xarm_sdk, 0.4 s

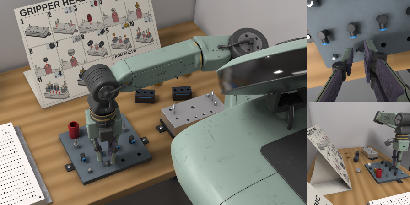R 560 156 53, 0 0 -100, -26 -97 0, 18. Base. Camera -271 483 1070, 64 -36 -68, -47 -88 3
arm.set_servo_cartesian([560.1, 156.5, 52.9, 180.0, 0.1, -14.9])
arm.set_gripper_position(126)
base.move(0.0, 0.0, 0.0)

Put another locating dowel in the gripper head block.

arm.set_servo_cartesian([560.7, 155.9, 37.4, 180.0, 0.0, -14.9])
base.move(0.0, 0.1, 0.0)
